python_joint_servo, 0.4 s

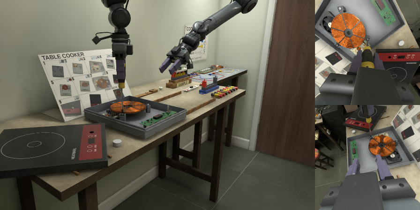R joints 37 20 -85 71 -21 8 30, 397 104 1000, 6 84 -55, 100 -7 0, 46. L joints 61 49 -99 82 -56 -14 -21, 440 343 1005, -1 0 -100, -63 78 0, 30. Torso joints 732. Base. Camera -270 1019 1195, 59 -75 -30, -78 -62 2
right.servo_j([0.642, 0.342, -1.488, 1.243, -0.370, 0.142, 0.519])
right.gripper.move(0.046)
left.servo_j([1.061, 0.861, -1.726, 1.426, -0.982, -0.238, -0.374])
left.gripper.move(0.030)
torso.move(0.732)
base.move(0.000, 0.000, 0.000)

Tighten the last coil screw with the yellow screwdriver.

right.servo_j([0.641, 0.342, -1.488, 1.246, -0.370, 0.140, 0.520])
left.servo_j([0.949, 0.870, -1.546, 1.414, -1.048, -0.300, 0.505])
left.gripper.move(0.000)
